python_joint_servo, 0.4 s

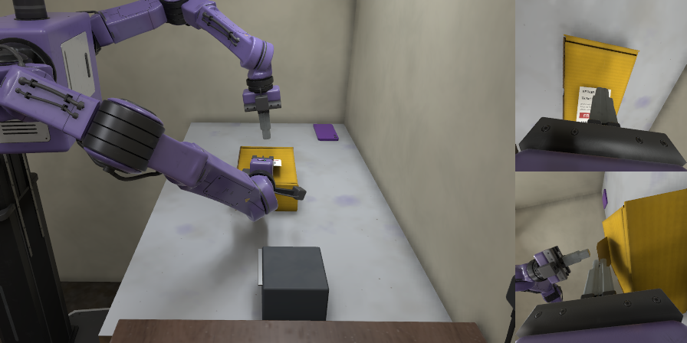R joints 85 43 56 86 -155 51 -66, 550 -54 109, 22 97 -9, -2 -9 -100, 0. L joints 110 19 61 85 -52 -78 -17, 567 64 147, 13 -1 -99, 98 -13 14, 0. Torso joints 754. Base. Camera 418 -1005 548, 11 90 -43, 99 -11 1
right.servo_j([1.480, 0.744, 0.980, 1.507, -2.700, 0.882, -1.150])
right.gripper.move(0.000)
left.servo_j([1.923, 0.336, 1.059, 1.475, -0.912, -1.361, -0.293])
left.gripper.move(0.000)
torso.move(0.754)
base.move(0.000, 0.000, 0.000)

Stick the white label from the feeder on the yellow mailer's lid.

right.servo_j([1.467, 0.706, 0.926, 1.455, -2.663, 0.942, -1.219])
left.servo_j([1.817, 0.192, 1.026, 1.386, -0.988, -1.259, -0.253])
